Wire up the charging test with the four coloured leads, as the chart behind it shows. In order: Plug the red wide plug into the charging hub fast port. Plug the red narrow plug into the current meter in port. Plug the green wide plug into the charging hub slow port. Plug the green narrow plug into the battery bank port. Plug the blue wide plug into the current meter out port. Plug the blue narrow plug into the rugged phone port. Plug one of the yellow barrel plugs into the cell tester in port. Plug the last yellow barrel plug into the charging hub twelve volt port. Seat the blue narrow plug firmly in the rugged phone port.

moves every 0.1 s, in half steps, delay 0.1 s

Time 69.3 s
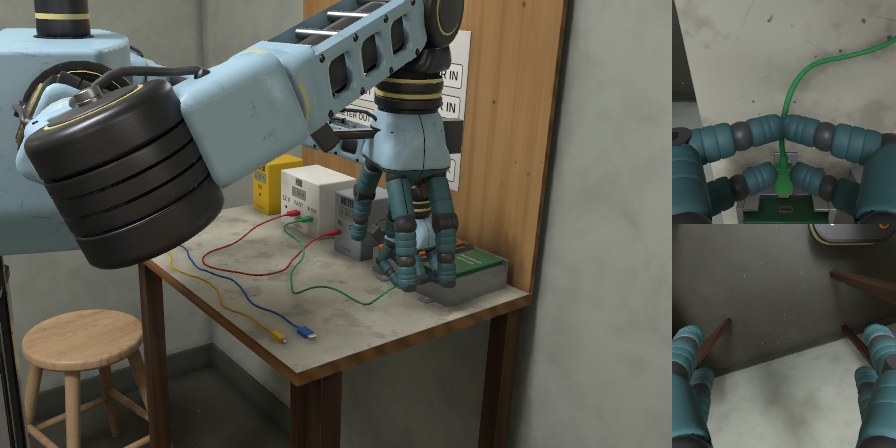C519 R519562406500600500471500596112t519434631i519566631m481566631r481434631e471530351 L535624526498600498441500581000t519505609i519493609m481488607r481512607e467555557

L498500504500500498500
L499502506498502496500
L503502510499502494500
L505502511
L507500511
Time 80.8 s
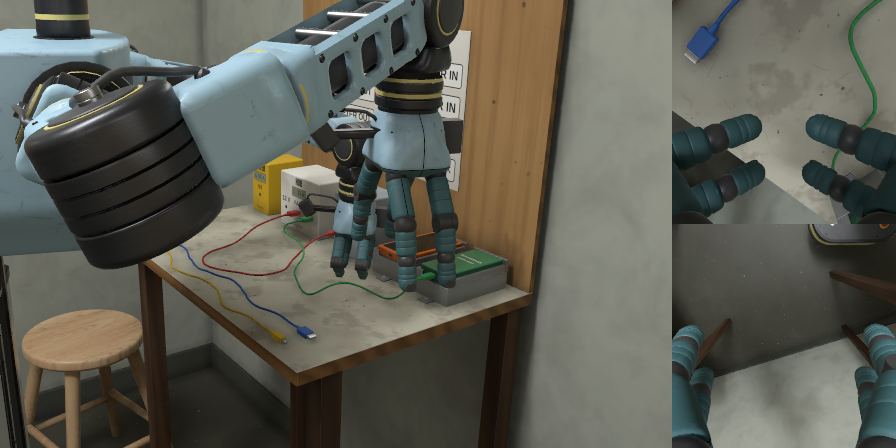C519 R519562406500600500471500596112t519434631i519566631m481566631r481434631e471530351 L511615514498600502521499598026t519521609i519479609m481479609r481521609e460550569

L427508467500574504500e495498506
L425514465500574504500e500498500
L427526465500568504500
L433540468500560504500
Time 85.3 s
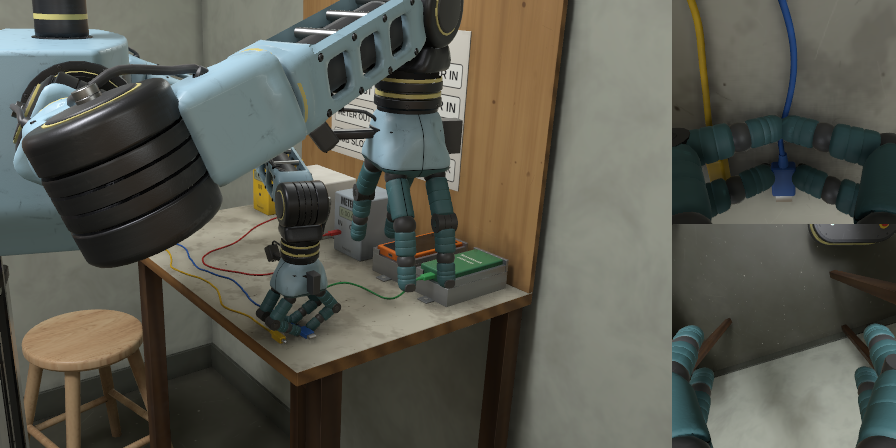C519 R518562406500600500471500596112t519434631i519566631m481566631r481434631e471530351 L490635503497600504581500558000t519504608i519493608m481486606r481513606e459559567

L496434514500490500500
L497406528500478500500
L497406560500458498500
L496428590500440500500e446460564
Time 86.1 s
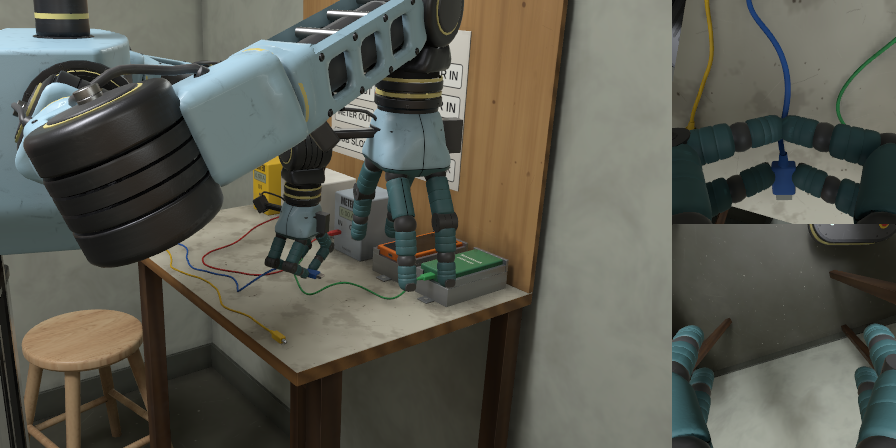C519 R519562406500600500471500596112t519434631i519566631m481566631r481434631e471530351 L490618523496600502546500589000t519504608i519493608m481487607r481513606e448550581

L496508602502422498500
L496508602502422498500
L496510602500422498500
L498510604500424498500
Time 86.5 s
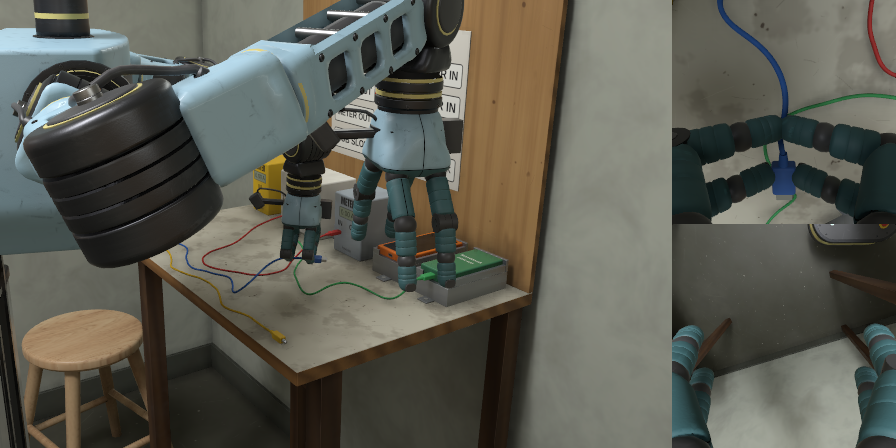C519 R519562406500600500471500596112t519434631i519566631m481566631r481434631e471530351 L490619540496600500503500600000t519504608i519493608m481487607r481513606e436549588

L507512610500424498500
L519512613500424498500
L537516613500430500500e487496505
L552518605500440498500e510498497
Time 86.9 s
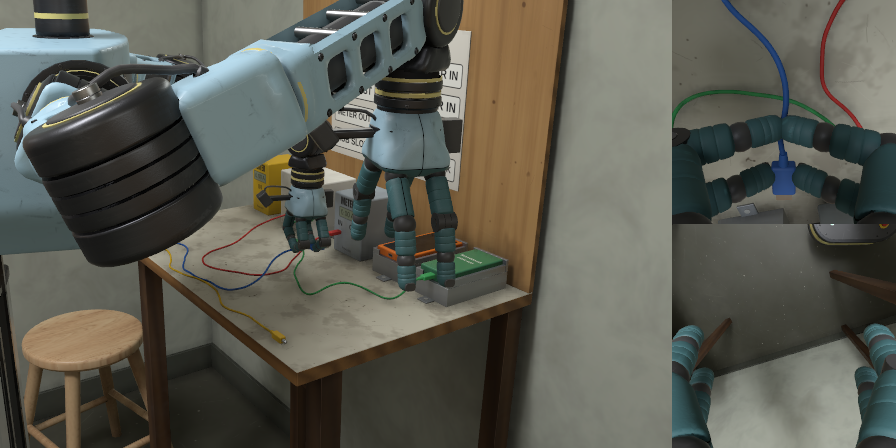C519 R518562406500600500471500596112t519434631i519566631m481566631r481434631e471530351 L491621558497600498461500592000t519504608i519493608m481487607r481513606e427548592

L555516583502462498500
L548514558502480498500
L529508529
hold
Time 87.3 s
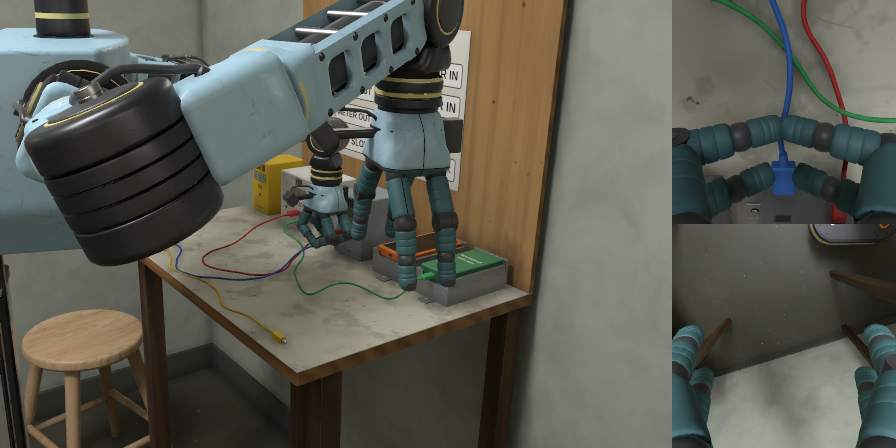C519 R519562406500600500471500596112t519434631i519566631m481566631r481434631e471530351 L500624571498600498441500581000t519504608i519493608m481487607r481513606e429548591

L504500502
hold
hold
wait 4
L498498498
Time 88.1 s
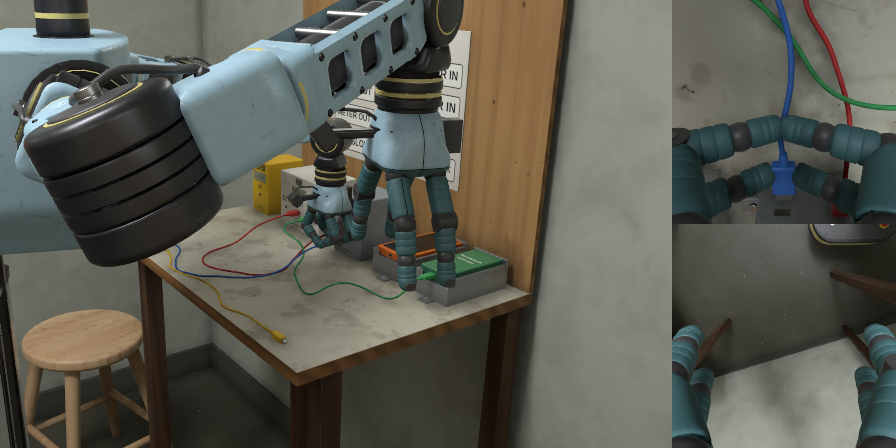C519 R518562406500600500471500596112t519434631i519566631m481566631r481434631e471530351 L501624572498600498441500581000t519504608i519493608m481487607r481513606e431549590

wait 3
L505502507500504498500
L511504511498506498500
L515504514
L515502512
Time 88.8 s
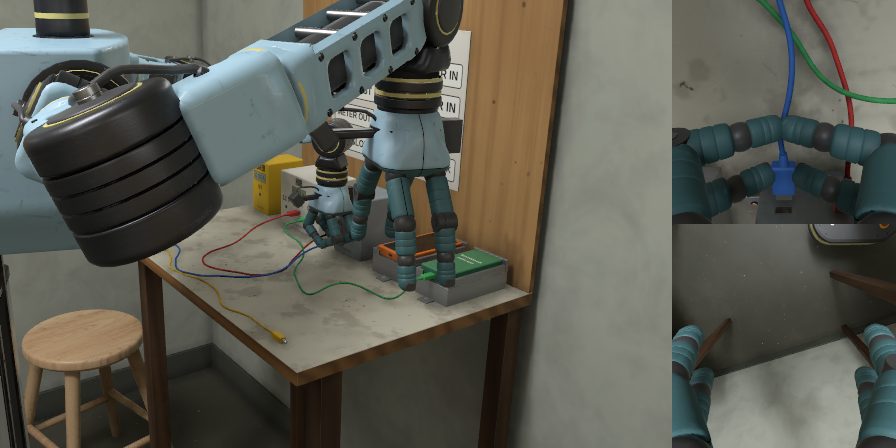C519 R518562406500600500471500596112t519434631i519566631m481566631r481434631e471530351 L503625573498600498443501582000t519504608i519493608m481487607r481513606e431549590

L515500512500502498500
L515498510
L515498512
L515498512
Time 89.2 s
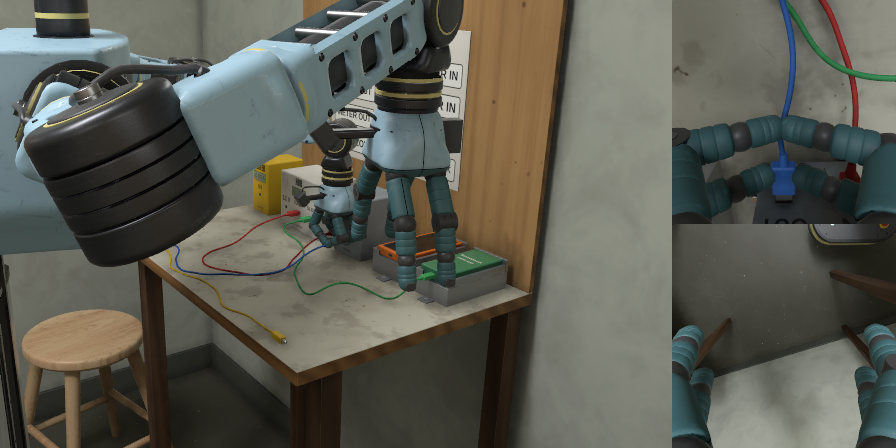C519 R518562406500600500471500596112t519434631i519566631m481566631r481434631e471530351 L505625575499600498444501583000t519504608i519493608m481487607r481513606e433550589

L515500514
L515500514
L511502511
hold
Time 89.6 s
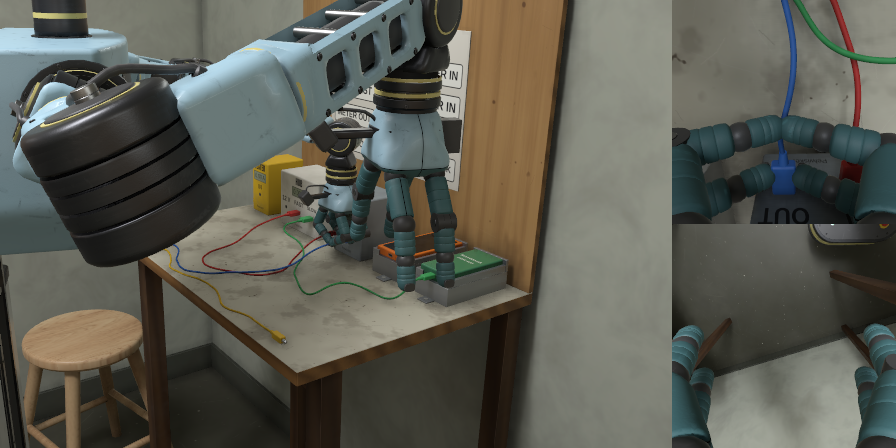C519 R518562406500600500471500596112t519434631i519566631m481566631r481434631e471530351 L507625576499600498444501583000t519504608i519493608m481487607r481513606e434550589

hold
hold
L502502504
L498502502
L496502500
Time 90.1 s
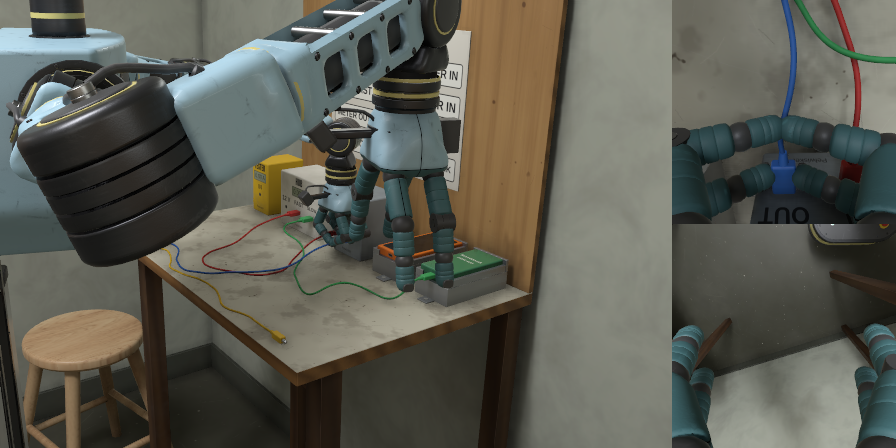C519 R518562406500600500471500596112t519434631i519566631m481566631r481434631e471529351 L507625576500600498444501583000t519504608i519493608m481487607r481513606e435550589

Lt500490492
L496500500t500496495i500510491m500510493r500490493
L496496500t500507499i500497498m500501499r500500499
L490486497t500514501i500487501m500494502r500507502
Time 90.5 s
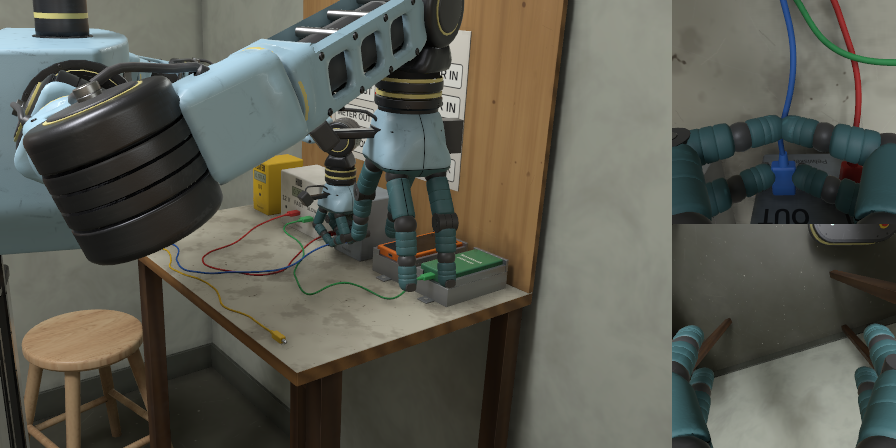C519 R519562406500600500471500596112t519434631i519566631m481566631r481434631e471530351 L507625576500600498444501583000t519505608i519493608m481487607r481513606e434550589

L481470494500498500500t500516502i500485502m500492503r500508503
L455450491500492500500m500492503r500507503
L428436494500484500500t500505501i500494501m500496501r500504502
L398442510498472502500m500499500r500501500
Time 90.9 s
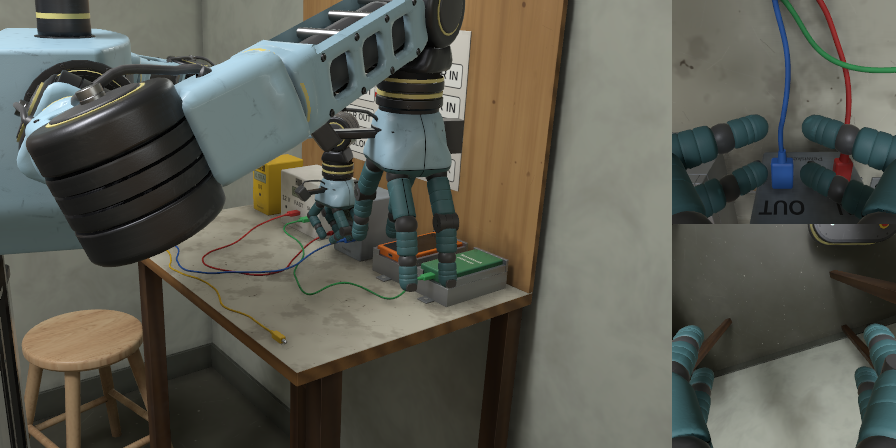C519 R519562406499600500471500596112t519434631i519566631m481566631r481434631e471530351 L504621575500600498443501582023t519520609i519481609m481480609r481520609e431548590

L376458532498458502500
L359480550498444502500
L354494560498434502500
L358502564498428504500t500497498i500504498m500504498r500496498
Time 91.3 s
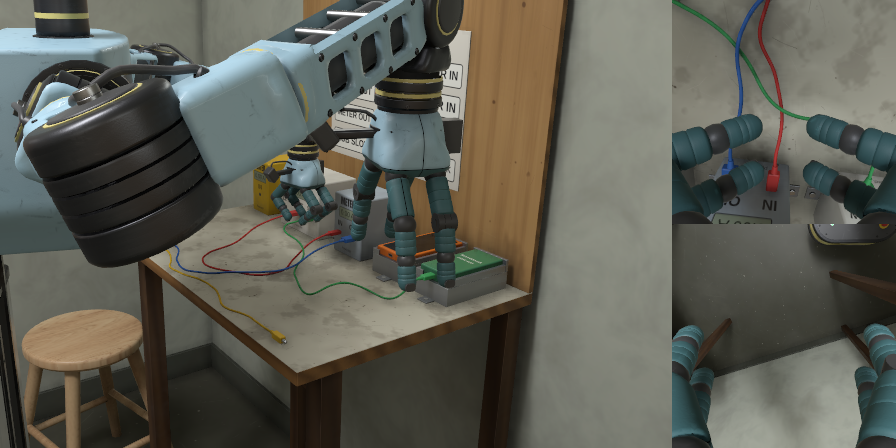C519 R518562406500600500471500596112t519434631i519566631m481566631r481434631e471530351 L486613579500600498427502569026t519521609i519479609m481479609r481521609e412543595

L362504563498426504500t500499500i500501500m500501500r500499500
L366506561498426504500t500497498i500505498m500505498r500495498
L370506560498426502500t500500501i500500501m500500501r500500501e383468464
L370506560498426502500e388472455
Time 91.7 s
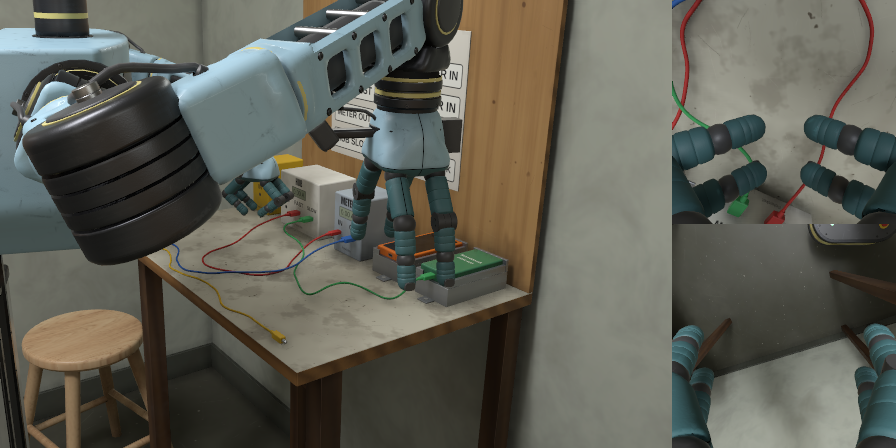C519 R518562406500600500471500596112t519434631i519566631m481566631r481434631e471530351 L464614589501600497406502534022t519519609i519481608m481481608r481519608e390538593

L370504560498426502500m500499501e399474450
L366504559498426502500e404474443
L364506561498426502500
L360508564498430502500
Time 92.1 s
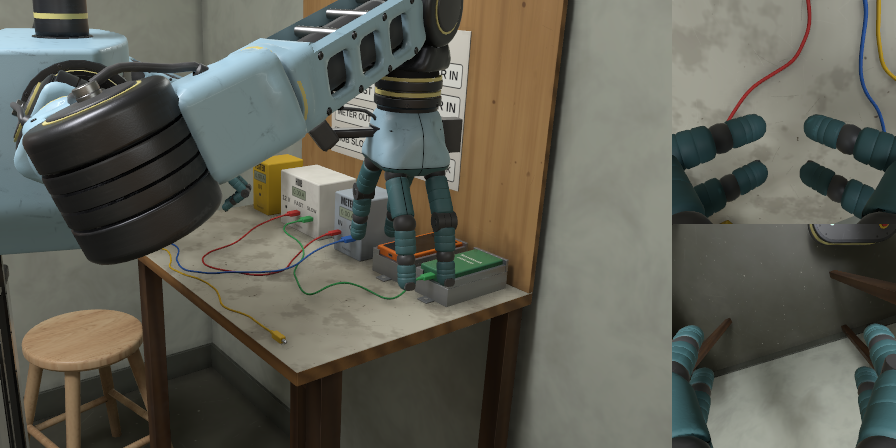C519 R518561406500600500471500596112t519434631i519566631m481566631r481434631e471529351 L442615599502600496400502492022t519519609i519481609m481481609r481519609e372533585

L360512564498434502500
L373526558500444502500
L394542548500456502500e475498475
L428550532500472502500e489508491
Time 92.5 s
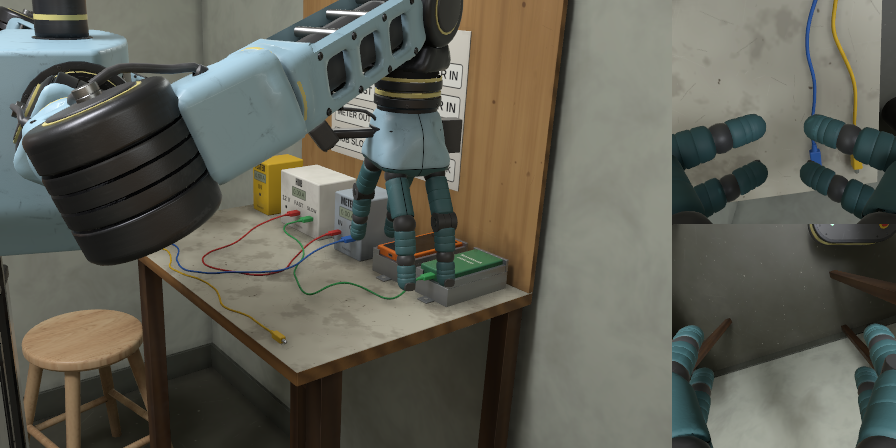C519 R518562406500600500471500596112t519434631i519566631m481566631r481434631e471530351 L420617610503600495411501455022t519519609i519481609m481481609r481519609e360529575

L460548517500484502500
L483534506
hold
L498504500
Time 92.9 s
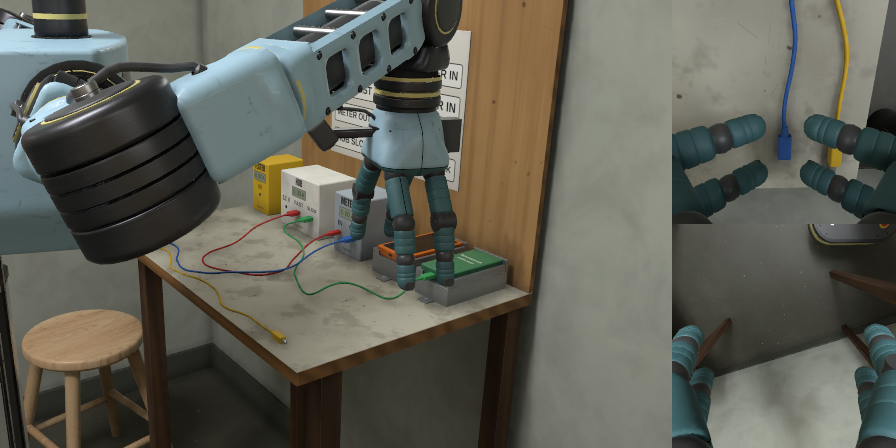C519 R518562406500600500471500596112t519434631i519566631m481566631r481434631e471530351 L411625614503600495417500444022t519519609i519481609m481481609r481519609e359530574

hold
hold
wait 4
L502512498
L502524496
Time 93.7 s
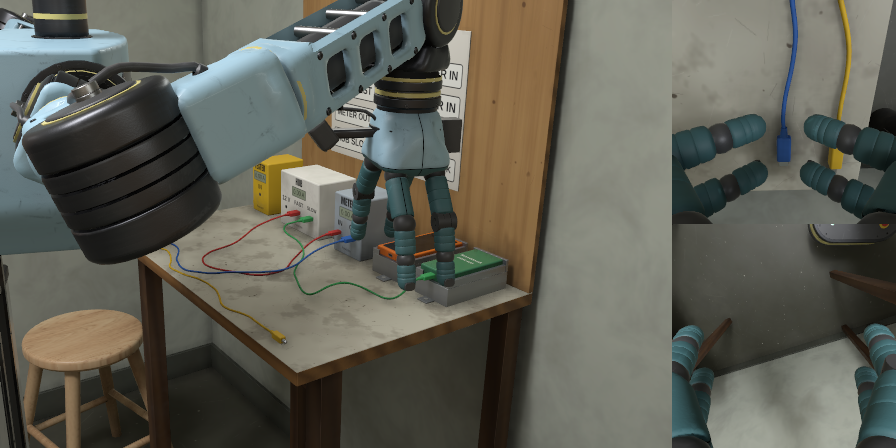C519 R518562406500600500471500596112t519434631i519566631m481566631r481434631e471530351 L411626614503600495417500444022t519519609i519481609m481481609r481519609e360530575

L502538496
L498546498
L498542500
L498534500
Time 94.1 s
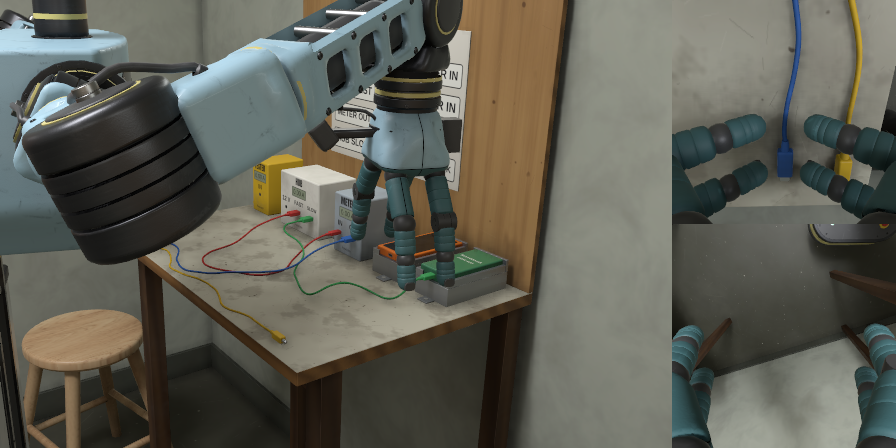C519 R518562406500600500471500596112t519434631i519566631m481566631r481434631e471530351 L411631614503600495417500444022t519519609i519481609m481481609r481519609e362531577

L498524498
L498518498t500495500i500505500m500504501r500496501
hold
L500516500t500495500
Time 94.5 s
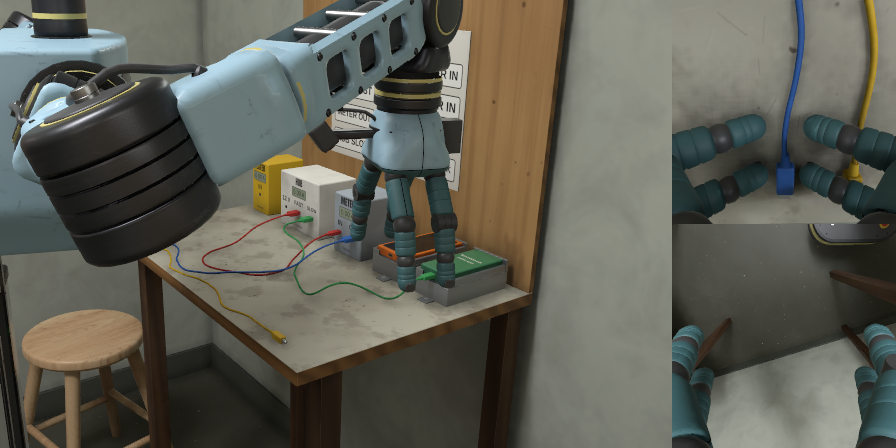C519 R518562406500600500471500596112t519434631i519566631m481566631r481434631e471530351 L411634614503600496417500444021t519519609i519482609m481482607r481518607e363532578

Lt500495500i500505500m500503502r500497502
Lt500496501i500504501m500503502r500497502
Lt500496501i500504501
L498514500498500498500t500496501i500504501m500497503r500503503
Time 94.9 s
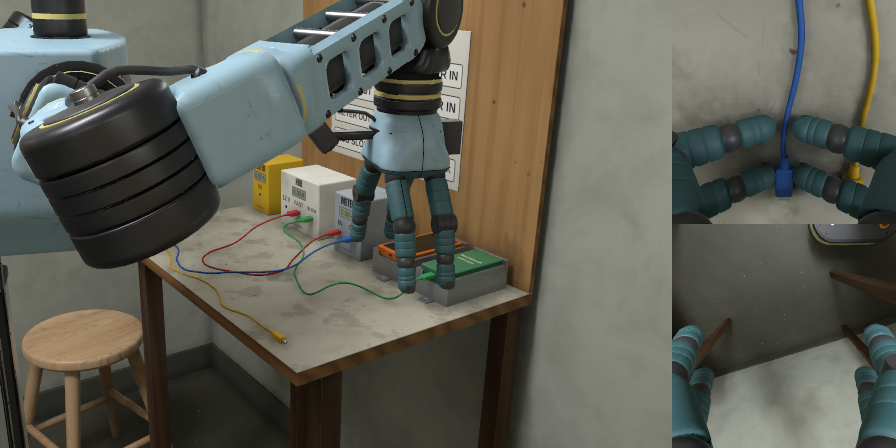C519 R518562406500600500471500596112t519434631i519566631m481566631r481434631e471530351 L411635614503600497417500444007t519512608i519488608m481487607r481513607e364532579

Lt500496501i500504501
Lt500496501i500504501
Lt500496501i500504501
Lt500496501i500504501r500503503
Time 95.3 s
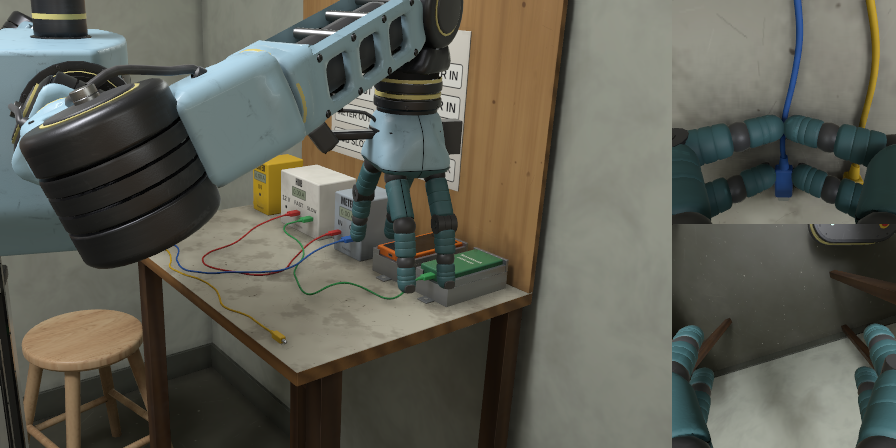C519 R518562406500600500471500596112t519434631i519566631m481566631r481434631e471530351 L411635614503600497417501444000t519507608i519492608m481487606r481513606e363532578

Lt500496501i500504501
Lt500500501i500501500m500498502
Lt500498498i500504497m500502500r500498500
Lt500496497i500508495m500506498r500494498
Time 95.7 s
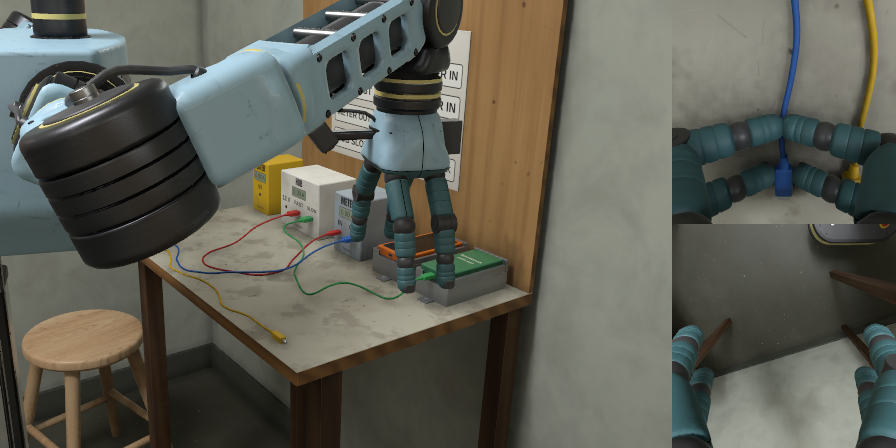C519 R518562406500600500471500596112t519434631i519566631m481566631r481434631e471530351 L411634613504600496417501444000t519505609i519492609m481486607r481514607e363532578

Lt500494495i500510493m500508496r500492496
L498512500t500494496
L498498500
L498478500
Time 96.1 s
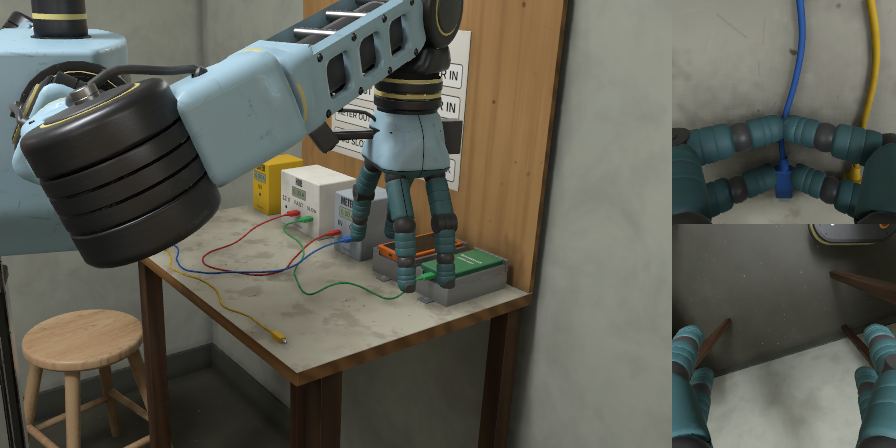C519 R518562406500600500471500596112t519434631i519566631m481566631r481434631e471530351 L411635613504600496417501444000t519505608i519493608m481488606r481512606e363532578

L502444496500504500500e476490477
L514412487500508500500
L543404463500520500500
L573414440500530500500
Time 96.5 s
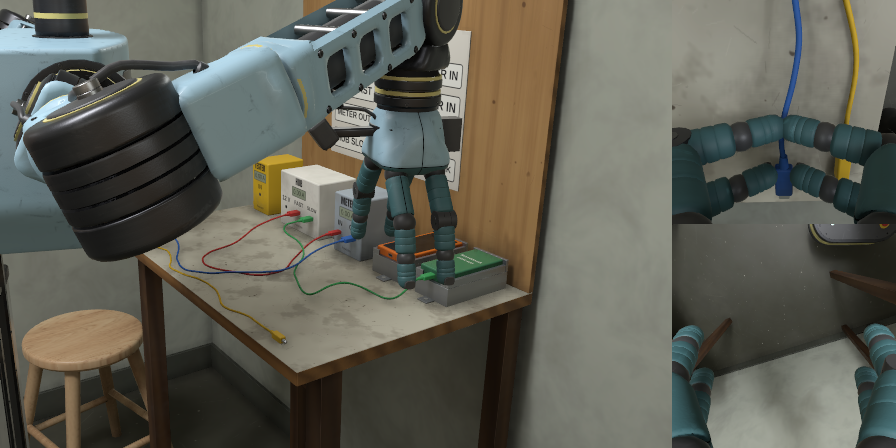C519 R518561407500600500471500596112t519434631i519566631m481566631r481434631e471529351 L412626613503600496416501446000t519505608i519493608m481488607r481512607e360530575

L600446421500540500500
L615474411500546500500
L622496403500552500500e560520553
L624504402500556500500e575530561
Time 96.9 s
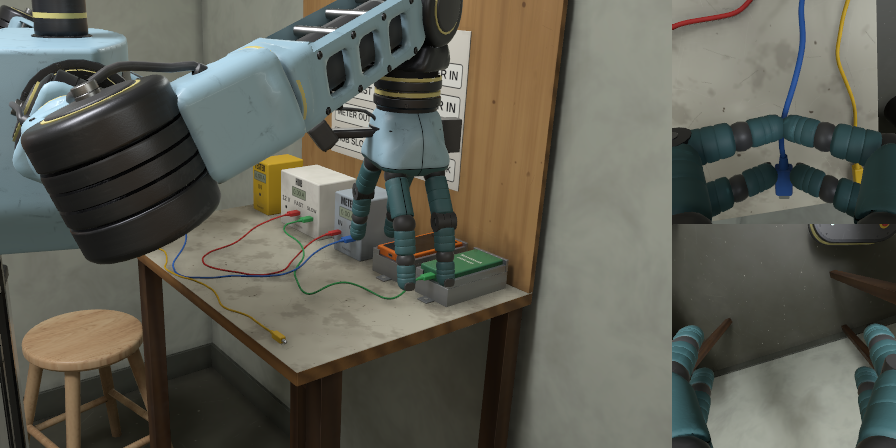C519 R518562406500600500471500596112t519434631i519566631m481566631r481434631e471529351 L428617600502600496406501466000t519505608i519493608m481488607r481512607e362529577

L626506402500560500500e589538565
L624506402500562498500
L626504402500564498500
L624504402500566498500
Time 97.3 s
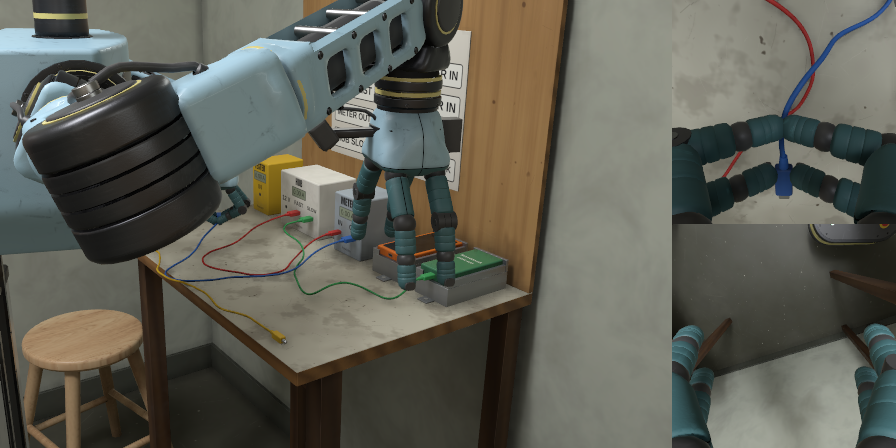C519 R518562406500600500471500596112t519434631i519566631m481566631r481434631e471530351 L449618584500600496400500499000t519505608i519493608m481488607r481512607e376534587

L624506402500566498500
L624506402502566498500
L622506401500564498500
L624504402500562498500
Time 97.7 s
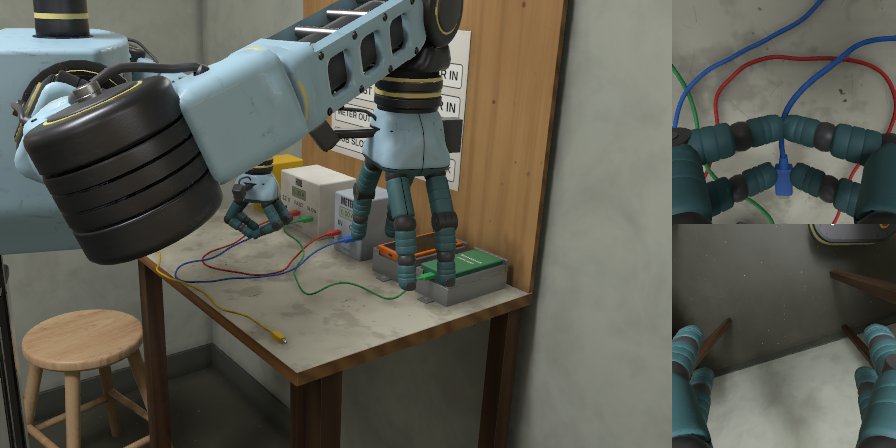C519 R518562406500600500471500596112t519434631i519566631m481566631r481434631e471530351 L470619568499600497407500536000t519505608i519493608m481488607r481512607e399541594

L624504402500558498500e657534480
L624506404500556498500e655528466
L629508412502552498500e651522451
L633510429502546498500e640520440
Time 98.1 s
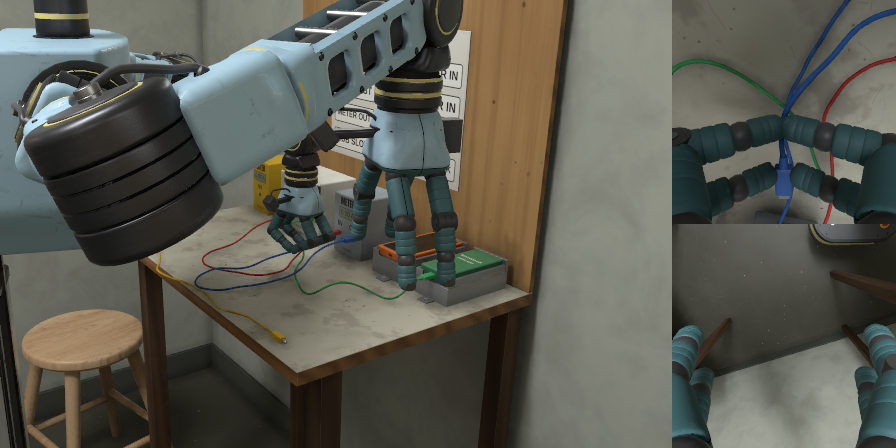C519 R519562406500600500471500596112t519434631i519566631m481566631r481434631e471530351 L491620552497600498424500565000t519505608i519493608m481488607r481512607e425548592

L631512461500538496500e618516437
L620516494500528496500
L593514517500518496500
L564512525
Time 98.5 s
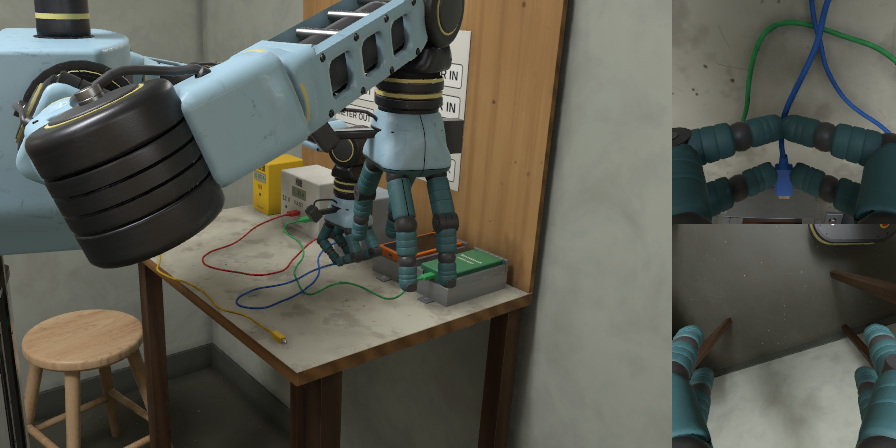C519 R519562406500600500471500596112t519434631i519566631m481566631r481434631e471530351 L512623546497600499440499580000t519505608i519493608m481488607r481512607e446551582

L534506522
hold
hold
hold
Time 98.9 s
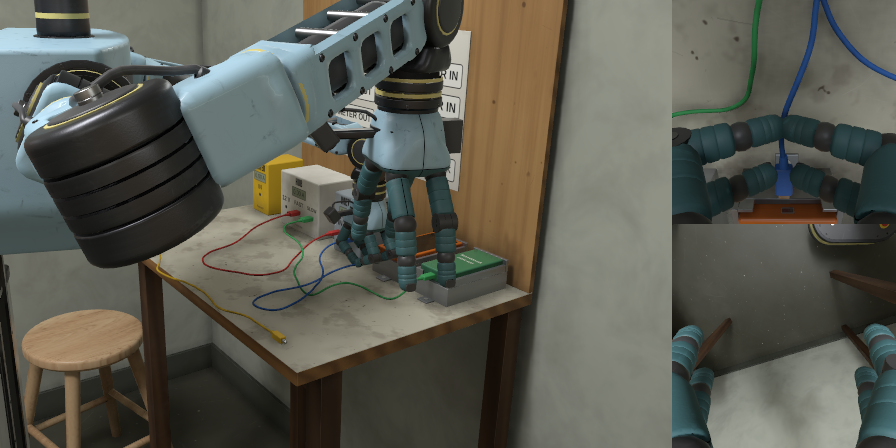C519 R518562406500600500471500596112t519434631i519566631m481566631r481434631e471530351 L518624548498600499442500581000t519505608i519493608m481488607r481512607e451552578

hold
L498500502
hold
L498500502
L496500504
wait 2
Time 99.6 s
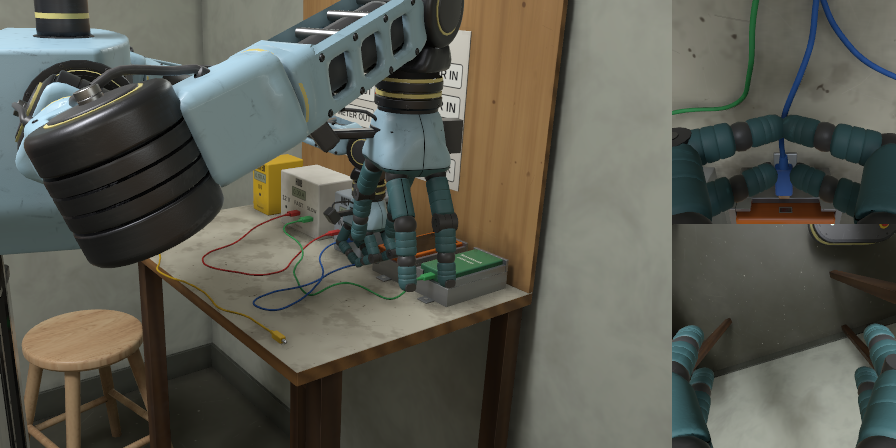C519 R519562406500600500471500596112t519434631i519566631m481566631r481434631e471530351 L518624549498600499442500581000t519505608i519493608m481488607r481512607e450552579

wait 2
L500500502498500500500
L504502504496502498500
L505502507
L507502509
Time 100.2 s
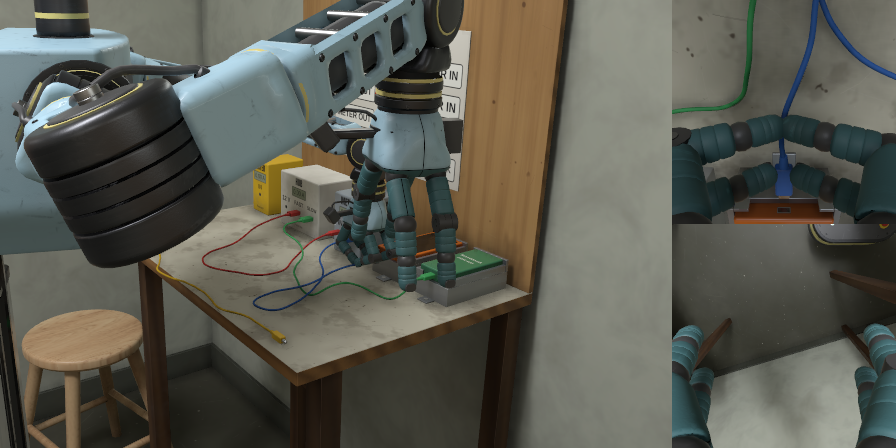C519 R519562406500600500471500596112t519434631i519566631m481566631r481434631e471530351 L518624549499600498442501581000t519505608i519493608m481488607r481512607e450552579

L509500509
L511498509
L509498507
L509498509
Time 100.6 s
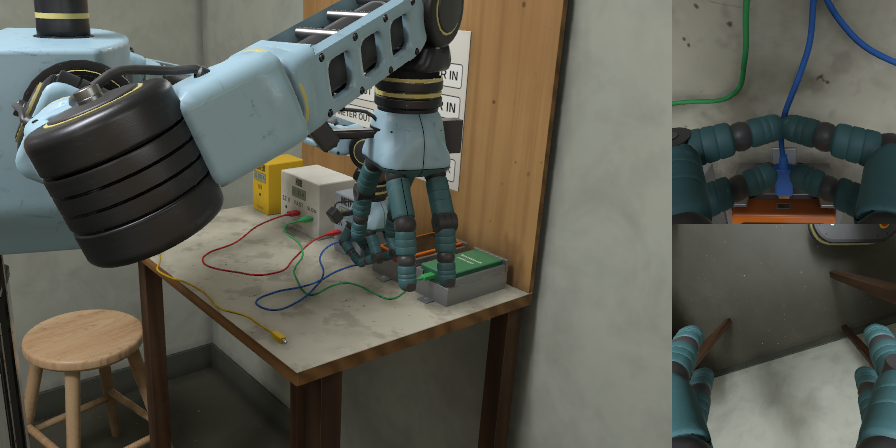C519 R519562406500600500471500596112t519434631i519566631m481566631r481434631e471530351 L520625551499600497442502582000t519505608i519493608m481488607r481512607e451552578

L507498509
L507498507
L505500507
L505500507
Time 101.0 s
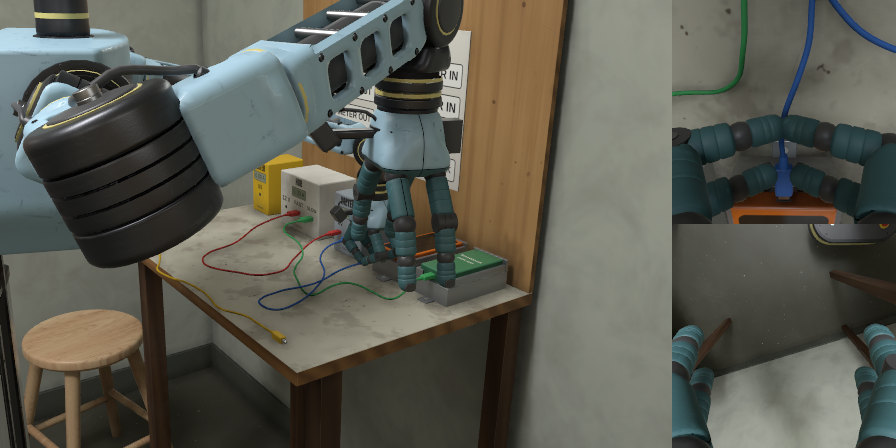C519 R518562406500600500471500596112t519434631i519566631m481566631r481434631e471530351 L522624552499600497442502582000t519505608i519493608m481488607r481512607e451552578

L507500507
L507500507
L507500507
L507500509
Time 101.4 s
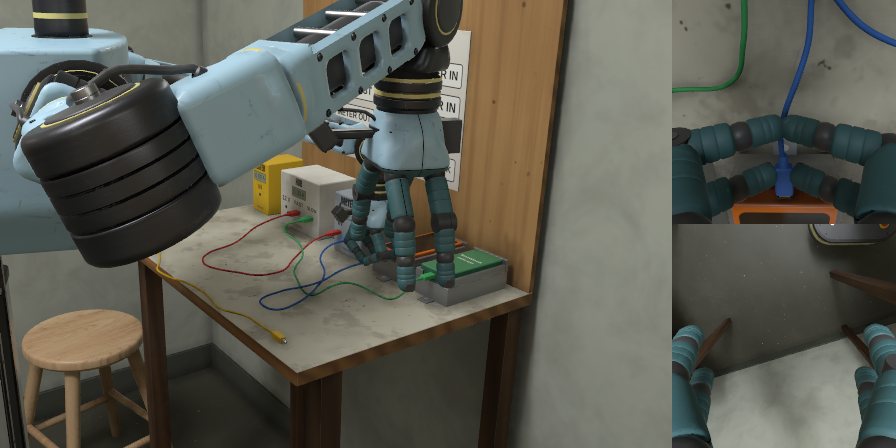C519 R518562406500600500471500596112t519434631i519566631m481566631r481434631e471530351 L522625552499600498442502582000t519505608i519493608m481488607r481512607e452552577

L500500502
L498500502
hold
hold
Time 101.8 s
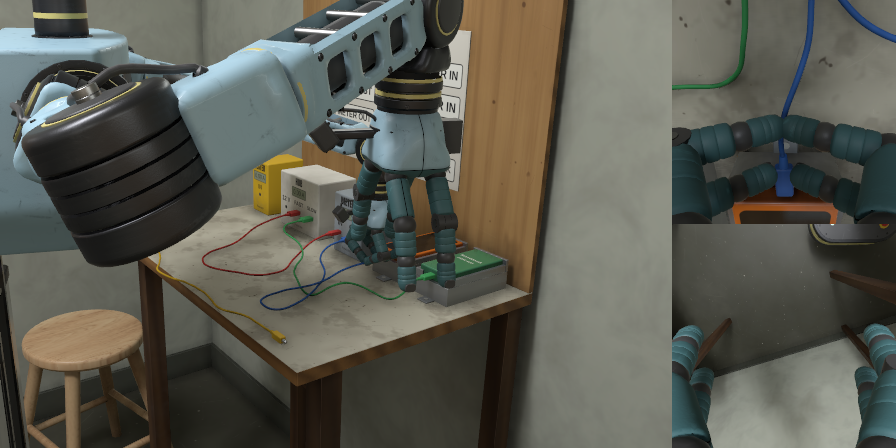C519 R519562406500600500471500596112t519434631i519566631m481566631r481434631e471530351 L523625552500600498442502582000t519505608i519493608m481488607r481512607e452552577

hold
hold
L496498502
L496498500
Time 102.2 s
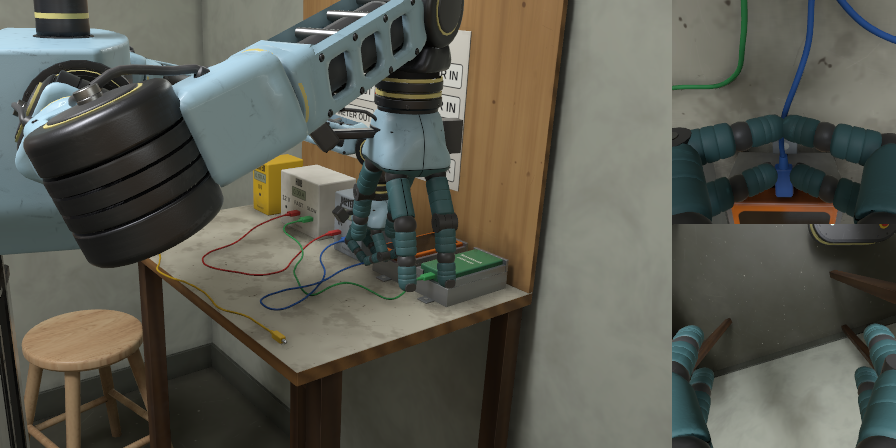C519 R519562406500600500471500596112t519434631i519566631m481566631r481434631e471530351 L522625552499600498442502582000t519505608i519493608m481488607r481512607e452552577

hold
L494500497
L494498499t500499498i500504496m500504498r500497498
L494496499t500507500i500495499m500498501r500503501
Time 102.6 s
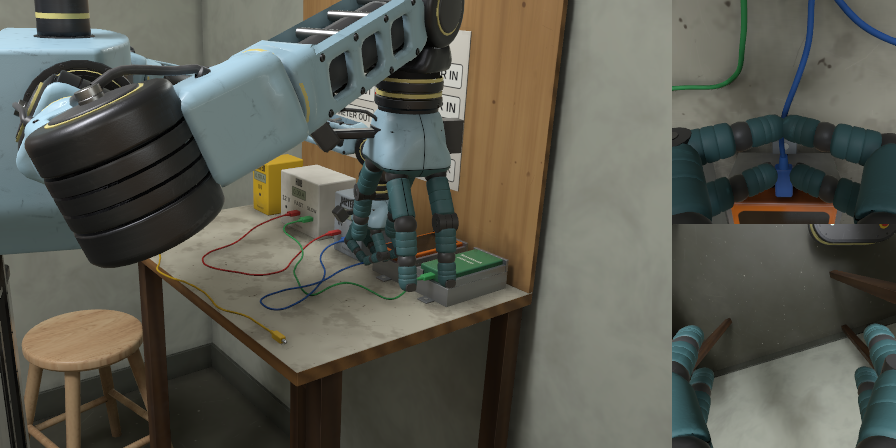C519 R519562406500600500471500596112t519434631i519566631m481566631r481434631e471530351 L522625552499600498442502582000t519505608i519493608m481488607r481512607e452552578

L489484495t500513500i500488500m500494502r500507502
L479470492t500513501i500487501m500493502r500507502
L457450493500496500500
L432438498498490500500i500496501
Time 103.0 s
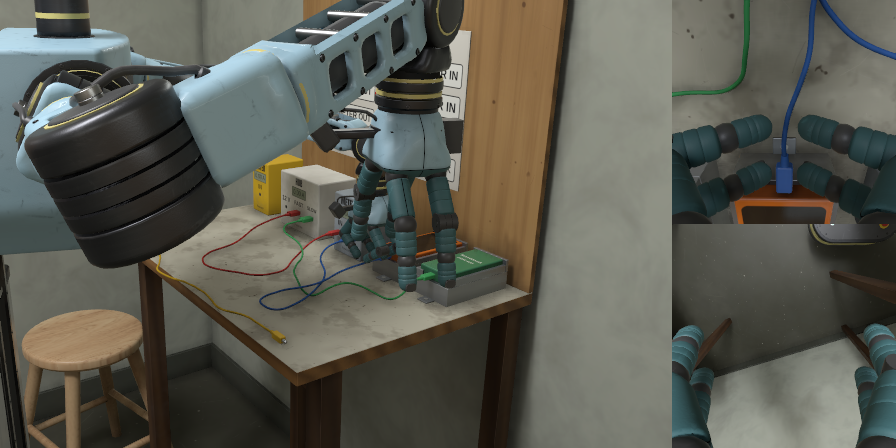C519 R519562406500600500471500596112t519434631i519566631m481566631r481434631e471530351 L520622551500600498442502582018t519517609i519483609m481483609r481518608e451551579

L399442517498480500500t500501500
L375458538498470502500
L360478558498460502500
L355494568498454504500i500501500m500501500r500499500
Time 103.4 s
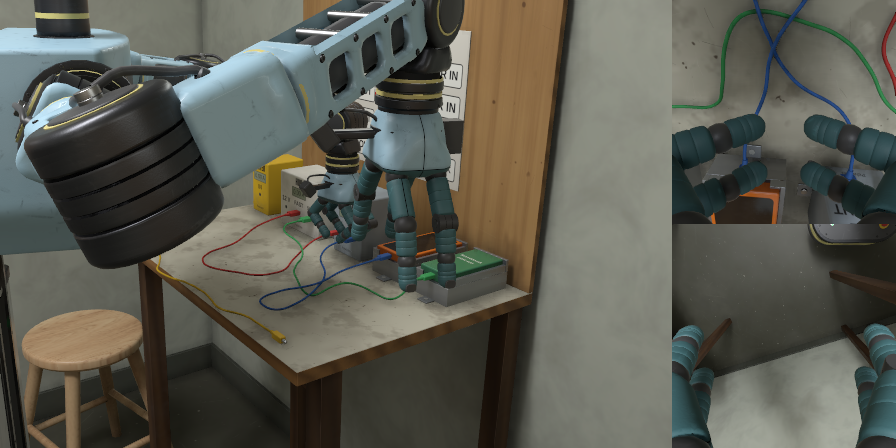C519 R519562406499600500471500596112t519434631i519566631m481566631r481434631e471530351 L505613554501600497433503574022t519519609i519481609m481481609r481519609e438548587

L355502574498448504500t500499500
L355506574498444504500
L355506574498442504500
L355506574498438504500
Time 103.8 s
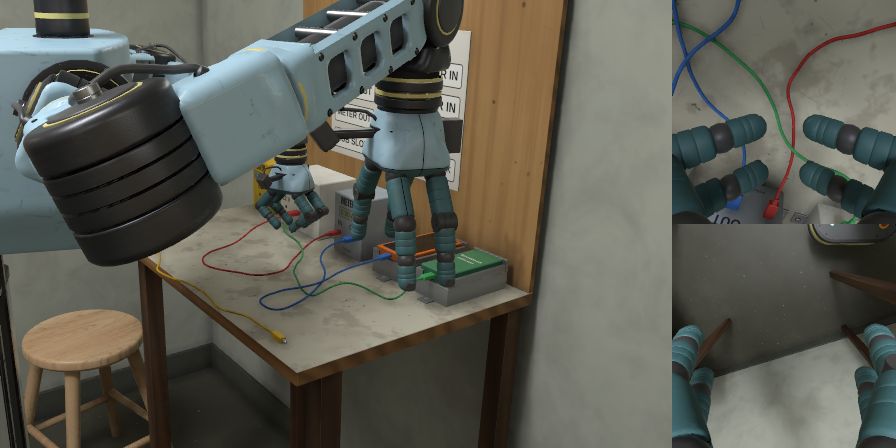C519 R518562406500600500471500596112t519434631i519566631m481566631r481434631e471530351 L481613566501600496415503552021t519519609i519482609m481482609r481519609e414544595

L355506574500436504500
L355506574500436504500e351456465
L355506574500436504500
L355504574498436504500
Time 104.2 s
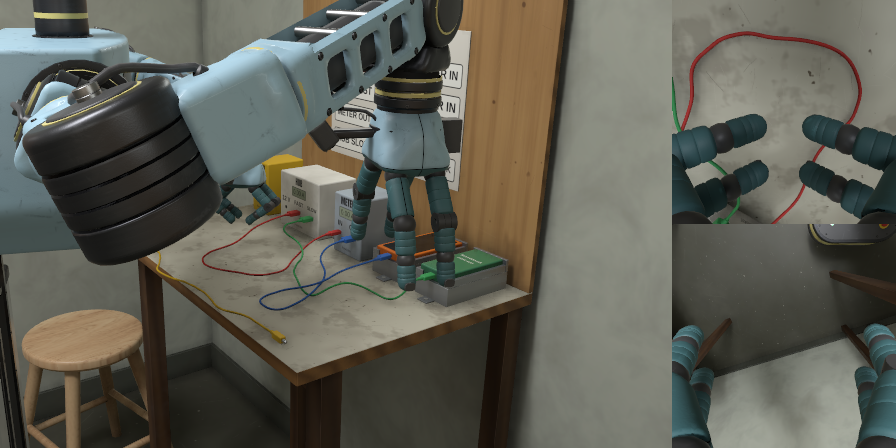C519 R518562406500600500471500596112t519434631i519566631m481566631r481434631e471530351 L458614578501600496402502519021t519519609i519482609m481482609r481518609e388537592

L357504574498436502500
L357504574498438502500e392462421
L357506572500442502500e410468421
L357506572500446504500e420474422
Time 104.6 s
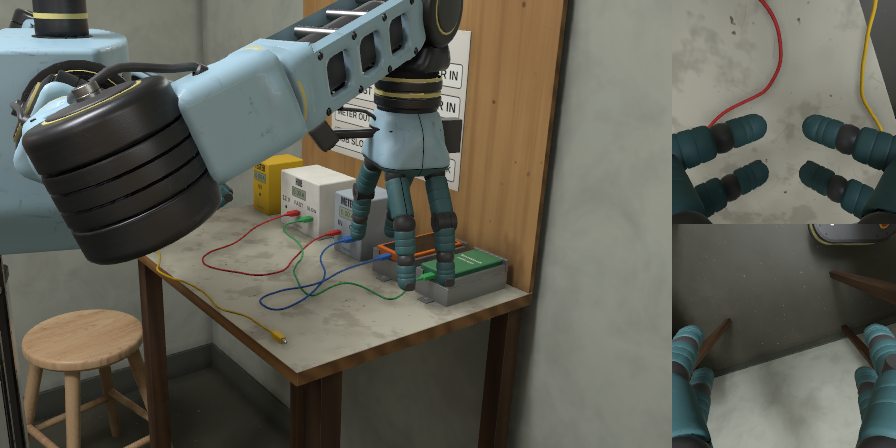C519 R518562406500600500471500596112t519434631i519566631m481566631r481434631e471530351 L435615591503600495401502483021t519519609i519482609m481482609r481518609e367530581

L357506572500450504500
L359510570500454502500
L374526564500460502500
L393542554500468502500
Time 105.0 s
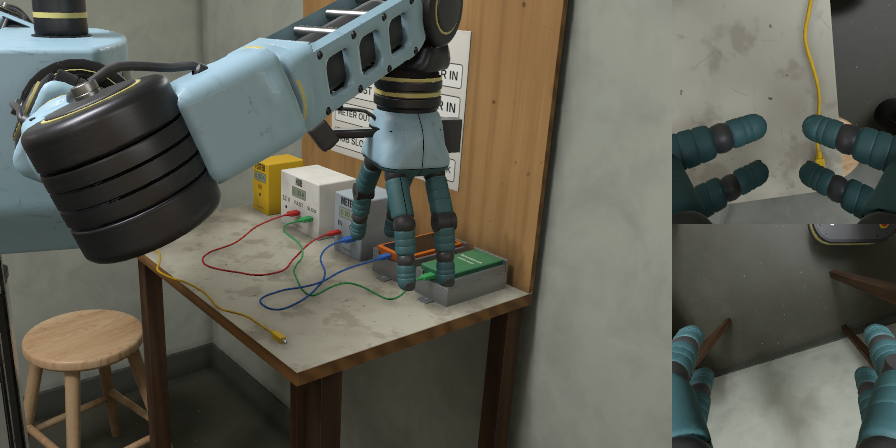C519 R518562406500600500471500596112t519434631i519566631m481566631r481434631e471529351 L411617603503600495410501456021t519519609i519482609m481482609r481518609e355526569

L429552536500480502500
L461550522500488502500
L485534508
hold
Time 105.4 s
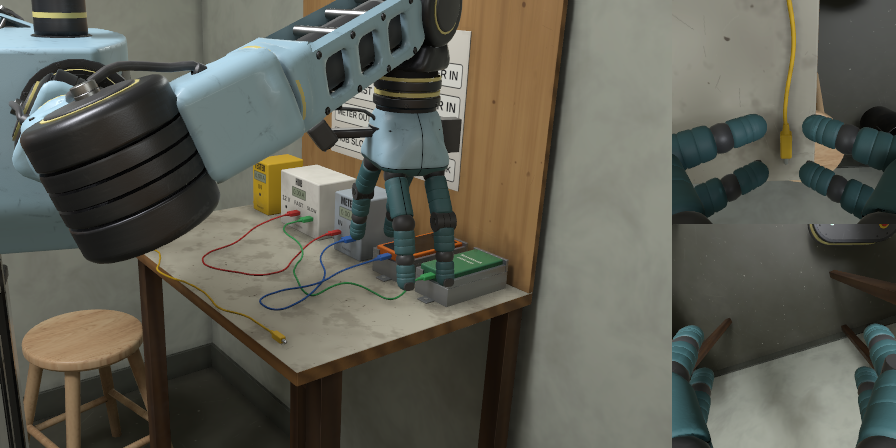C519 R518562406500600500471500596112t519434631i519566631m481566631r481434631e471529351 L400625609503600494416500445021t519519609i519482609m481482609r481518609e353526567

hold
L498500498
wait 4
L500498498
hold
hold
